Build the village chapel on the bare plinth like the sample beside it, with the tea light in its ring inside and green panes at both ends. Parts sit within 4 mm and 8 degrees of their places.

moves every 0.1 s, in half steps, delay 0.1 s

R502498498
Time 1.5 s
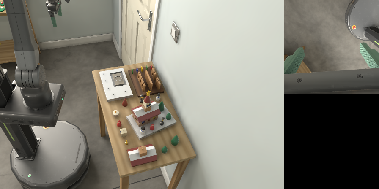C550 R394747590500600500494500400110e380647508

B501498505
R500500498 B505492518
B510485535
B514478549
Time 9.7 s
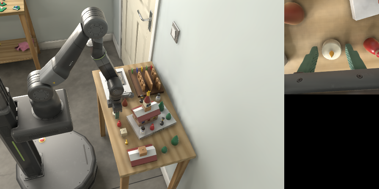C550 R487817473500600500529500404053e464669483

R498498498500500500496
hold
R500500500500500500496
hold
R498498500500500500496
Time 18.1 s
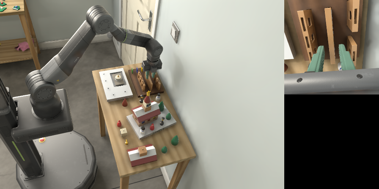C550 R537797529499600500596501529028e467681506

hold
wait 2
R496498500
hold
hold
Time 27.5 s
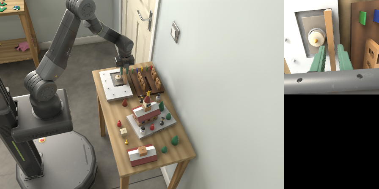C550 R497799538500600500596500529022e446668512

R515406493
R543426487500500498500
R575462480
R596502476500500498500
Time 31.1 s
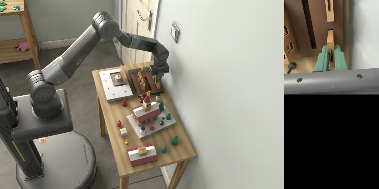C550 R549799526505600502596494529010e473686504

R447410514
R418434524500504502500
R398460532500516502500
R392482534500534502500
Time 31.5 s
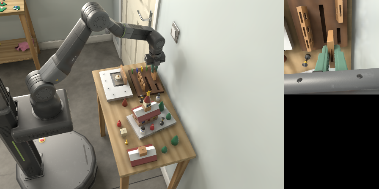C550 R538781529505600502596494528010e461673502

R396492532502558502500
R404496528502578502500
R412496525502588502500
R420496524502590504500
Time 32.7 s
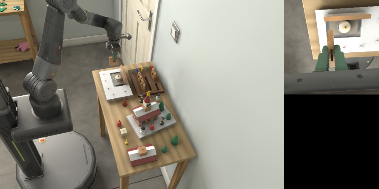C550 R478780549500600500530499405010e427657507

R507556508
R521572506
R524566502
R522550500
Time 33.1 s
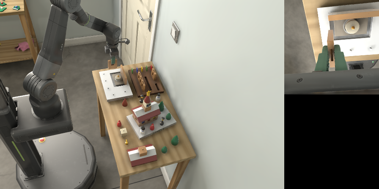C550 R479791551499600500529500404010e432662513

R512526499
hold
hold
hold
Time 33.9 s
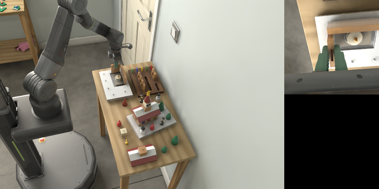C550 R484798551500600500529501404010e438667517

R500506500
R498508498
R500508498
R500508498
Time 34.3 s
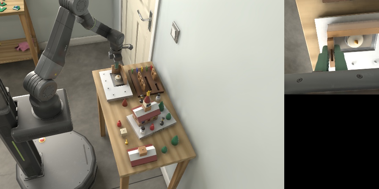C550 R484800551500600500529500404010e439668518

R500508498
R498504498
hold
hold
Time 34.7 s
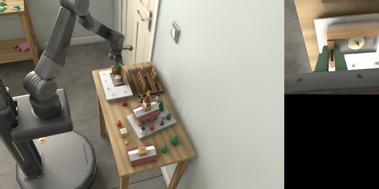C550 R484802552500600500529500404010e439669519

hold
hold
R500498496
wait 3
R498498498500500500512
hold
hold
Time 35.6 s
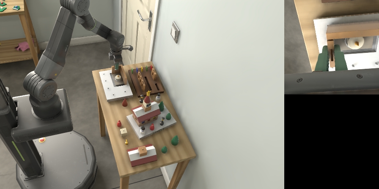C550 R484802551500600500529500404010e439669519

hold
hold
hold
R500482498
R500454496
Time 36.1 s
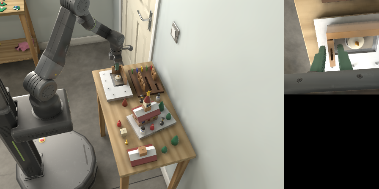C550 R484802551500600500529500404022e439669519

R510430495500492498508
R528420494500478498500
R558436494500456500500
R589470489500432498500
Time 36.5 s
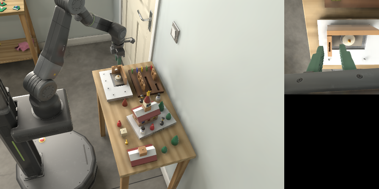C550 R491785551501600500546500411030e437663511

R607500488500416496500
R607518488500410496500
R603526488500408496500
R601530486498406494500
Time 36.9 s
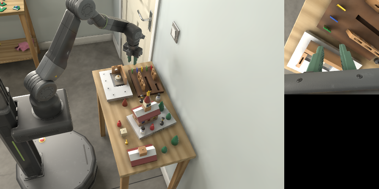C550 R514788549502600501591499458030e450671513

R603530486498408494500
R605530488498416494500
R595526489498434496500
R573520490500456496500
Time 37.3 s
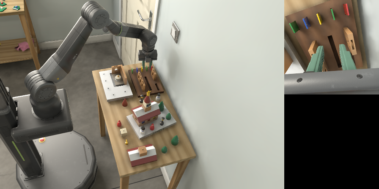C550 R537795546504600501598496518030e465684514

R546510492500478498500
R518502497500492498500
hold
hold
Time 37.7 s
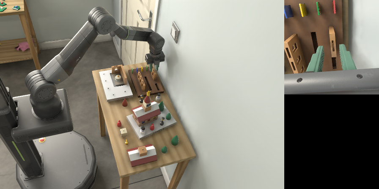C550 R543797545505600502596495529030e468688514

hold
R500518500
R500538500
R500538500
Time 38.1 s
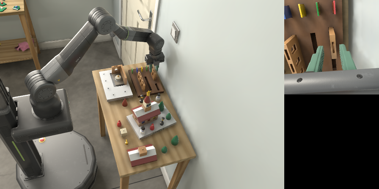C550 R543801546505600502596495529030e469690515

R500526500500500500476
R498512498
hold
hold
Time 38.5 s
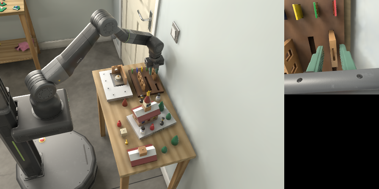C550 R543805546505600501596495529030e471692516

hold
hold
R500494500
R500470500
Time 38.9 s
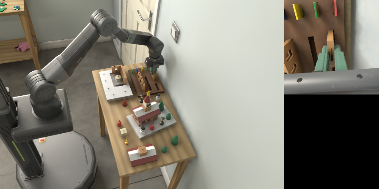C550 R543805546505600501596495529010e471692516

R498442498
R489412493
R477398488
R448410474
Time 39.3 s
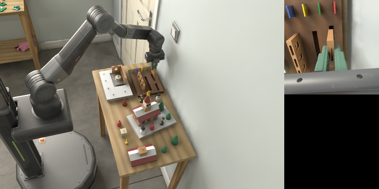C550 R541788545505600502596494529010e464682512

R419436460500506500500
R406462455502534502500
R406482455502564502500
R417494460502580504500
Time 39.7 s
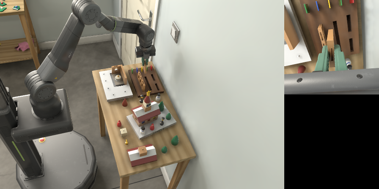C550 R525778537506600502599494511010e453669505

R427496466502588504500
R433496467500592504500
R433498469500592504500
R431498467502590504500
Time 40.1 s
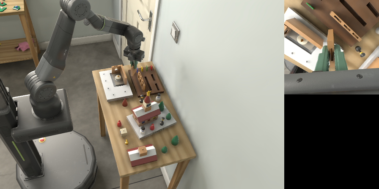C550 R507778529504600499580497440010e441659499

R429500467502588504500
R425502466502576506500
R425508468502560504500
R446518480500534502500
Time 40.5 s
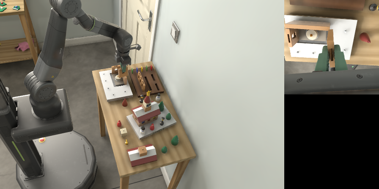C550 R493779522501600500539500408010e435655495

R472532496500512502500
R495556508
R507572515
R511570515
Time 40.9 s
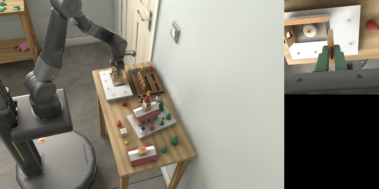C550 R489791523500600500529500404010e438658500

R509554513
R504528506
hold
R500498498
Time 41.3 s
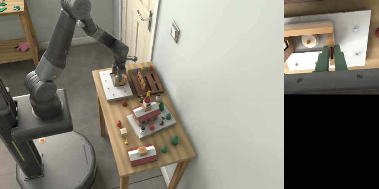C550 R490798525500600500529500404010e443662505

hold
hold
hold
R504496500
R510496501
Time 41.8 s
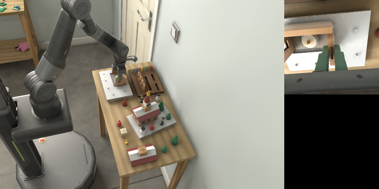C550 R490798525500600500529500404010e443663505

R508500501
R502504500
R498506498
R498508498
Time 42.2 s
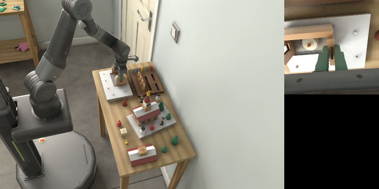C550 R492799525500600500529500404010e445664505

R498510498
R498510498
hold
hold
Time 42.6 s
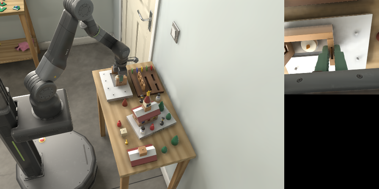C550 R492801525500600500529500404010e446665506

hold
R500500498500500500512
hold
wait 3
R498498500
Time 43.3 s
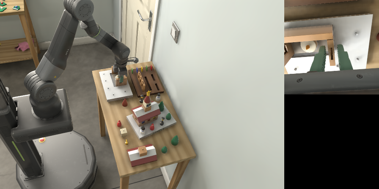C550 R492801525500600500529500404022e446665506

R500484500
R504458498
R518446499500484500500
R538450499500454500503
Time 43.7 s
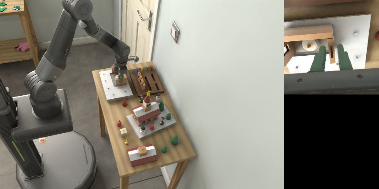C550 R493796525500600500531500405022e443662503

R550466500500430500500
R548484498500418500500
R544496499500414500500
R542498499500412500500
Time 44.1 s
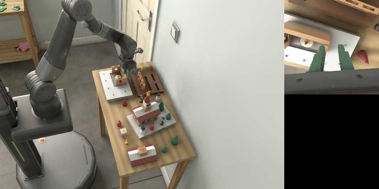C550 R503790525499600500575500434025e447663502

R542502499500410498500
R542504499502410498500
R546508500502416500500
R556512500500422500500
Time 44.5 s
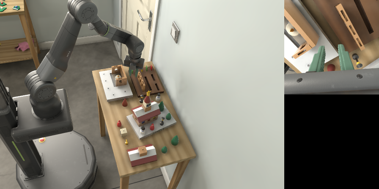C550 R512790526500600500599500488025e451666502

R556520500500442500500
R544530499500474500500
R528526498
R510512499
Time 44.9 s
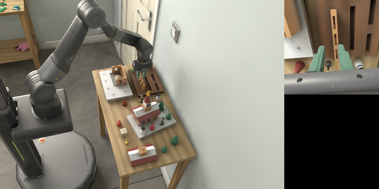C550 R524796526499600500596501529025e461674504

hold
hold
hold
R498518500
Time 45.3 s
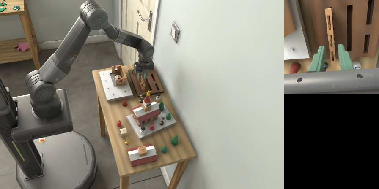C550 R525797526499600500596501529025e461675504

R498536500
R498536498
R498526498500500498482
R498512498
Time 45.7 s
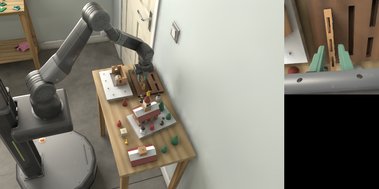C550 R525804526499600500596501528025e464678506

hold
hold
hold
hold
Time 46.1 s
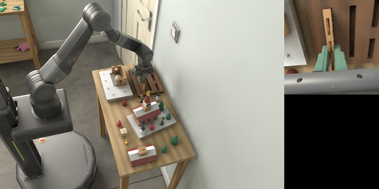C550 R525805526500600500596500528011e464678507

R498496500
R498472500
R498444498
R490414499
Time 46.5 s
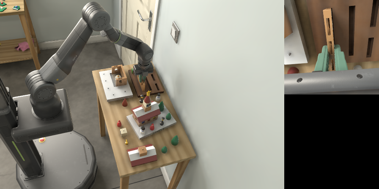C550 R525799526500600500596500528011e462675505

R478400500
R446410502
R416432505
R396458508
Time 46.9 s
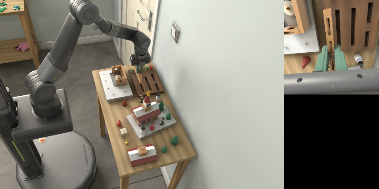C550 R516782526500600500596500528011e452666501

R386480509
R382494509
R384498509
R396502508500498502500
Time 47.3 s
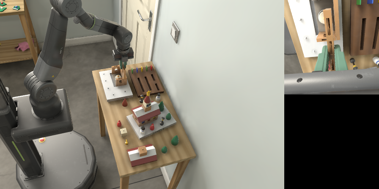C550 R488778529501600500596499528011e431654497

R414508507
R446520506
R476534506
R501556508
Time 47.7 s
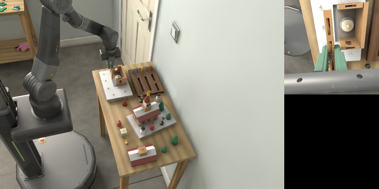C550 R476783531500600500596500529011e427653498

R513570509
R517568507
R512552503
R506528500
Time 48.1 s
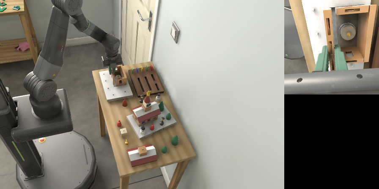C550 R479797532500600499596501529011e436661508

hold
hold
hold
R502502500
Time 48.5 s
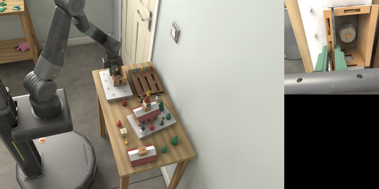C550 R479798532500600500596500529011e436661509

R506506502
R506508500
R502506498
R498506498
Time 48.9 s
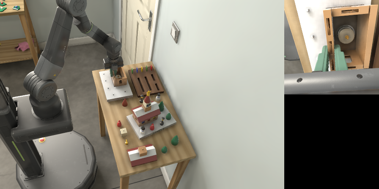C550 R480800533500600500596500529011e438663510

R498506498
R498508498
R500510498
hold
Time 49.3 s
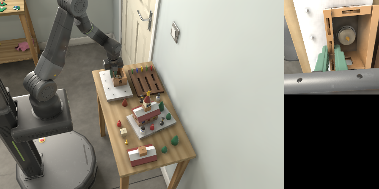C550 R480802533500600500596500529011e439663511

hold
hold
R498500498502500500511
hold
hold
